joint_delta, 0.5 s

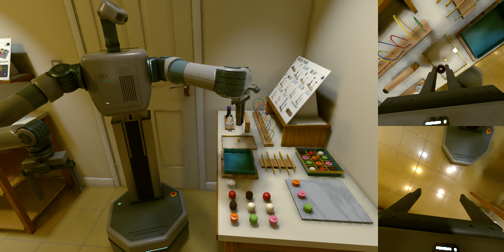R joints 61 50 -69 128 -105 100 -106, 465 -237 78, 0 0 -100, 0 100 0, 128. L joints 92 21 99 134 -84 -82 67, 177 594 120, 1 0 -100, 68 -74 1, 27. Torso joints 726. Base. Camera 1152 160 635, -88 14 -45, 18 98 -6

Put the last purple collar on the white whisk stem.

R502500501500502502500500 L479713489506500475281474 T498 B500500500
